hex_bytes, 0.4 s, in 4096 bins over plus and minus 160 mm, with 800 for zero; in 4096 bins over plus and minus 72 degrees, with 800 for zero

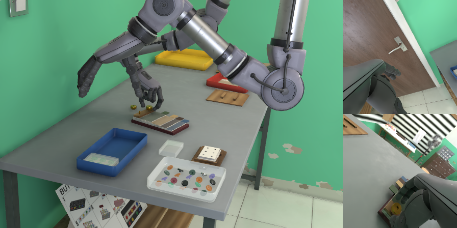R -45 575 1609, 0 100 0, 94 0 -34, 35, tips 15 22 124, 23 72 126, 5 72 126, -11 40 66, -27 38 59. L -110 309 945, 0 100 0, 100 0 0, 96, tips 15 12 123, 26 -105 124, 5 -106 125, -16 -106 122, -40 -102 103. Base. Camera 626, 2 35 94, 100 -6 0

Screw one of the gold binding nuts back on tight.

8087EE813800800800CCC8008478007ED78E801800799801800800800800800800800800800800800800000800800800800800800800800800800800800800800800800800800
